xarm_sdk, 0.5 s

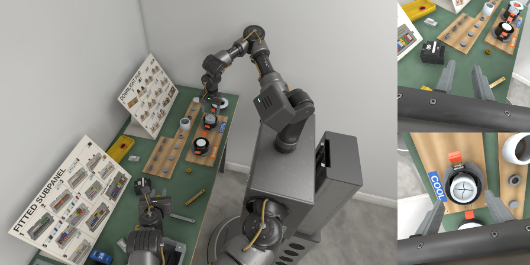R 395 -401 106, 1 0 -100, 100 2 1, 70. L 449 145 160, 30 -78 -54, -93 -36 0, 30. Base. Camera 148 536 1024, 21 -63 -75, -95 -30 -2
right.set_servo_cartesian([395.0, -401.3, 106.1, 179.7, 0.0, 91.0])
right.set_gripper_position(542)
left.set_servo_cartesian([449.5, 145.4, 160.3, -179.9, -57.0, -68.9])
left.set_gripper_position(231)
base.move(0.0, 0.0, 0.0)

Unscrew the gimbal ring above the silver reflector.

right.set_servo_cartesian([394.9, -402.6, 63.9, 179.8, 0.1, 90.5])
left.set_servo_cartesian([449.6, 145.7, 160.1, -179.9, -57.0, -68.9])
base.move(0.1, 0.0, 0.0)
